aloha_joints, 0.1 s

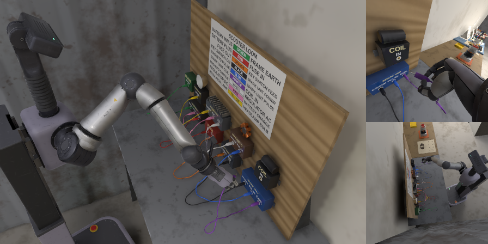R joints 129 -3 -55 108 120 -24 -39, 470 -499 233, 53 4 -85, 7 -100 0, 3, tips 15 27 91, 15 47 92, 6 37 56, -9 35 49. Torso joints 799. Base. Camera -59 -913 1062, 46 61 -65, 79 -61 0
[2.256, -0.044, -0.968, 1.891, 2.097, -0.421, -0.686, 0.03, 0.015, 0.027, 0.091, 0.015, 0.047, 0.092, 0.006, 0.037, 0.056, -0.009, 0.035, 0.049, 0.799, 0.000, 0.000, 0.000]

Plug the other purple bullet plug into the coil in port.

[2.366, 0.115, -0.711, 1.729, 1.899, 0.067, -0.468, 0.00, 0.015, 0.030, 0.089, 0.016, 0.044, 0.090, 0.006, 0.038, 0.056, -0.009, 0.035, 0.049, 0.799, 0.000, 0.000, 0.000]
